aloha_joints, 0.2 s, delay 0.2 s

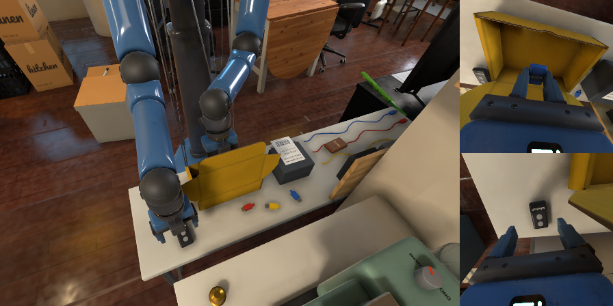R joints 5 33 52 0 -85 -11, 620 -262 70, 0 0 -100, -10 99 0, 82. L joints -40 19 79 -8 -89 41, 490 -83 98, 21 1 -98, -3 100 0, 31. Torso joints 778. Base. Camera 884 -230 683, -58 25 -77, 38 93 2
[-0.691, 0.329, 1.374, -0.139, -1.550, 0.714, 0.33, 0.085, 0.580, 0.900, -0.001, -1.483, -0.189, 0.87, 0.778, 0.000, 0.000, 0.000]

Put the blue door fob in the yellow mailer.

[-0.691, 0.335, 1.195, -0.140, -1.368, 0.716, 0.29, 0.097, 0.628, 0.692, -0.001, -1.323, -0.177, 0.87, 0.778, 0.000, 0.000, 0.000]
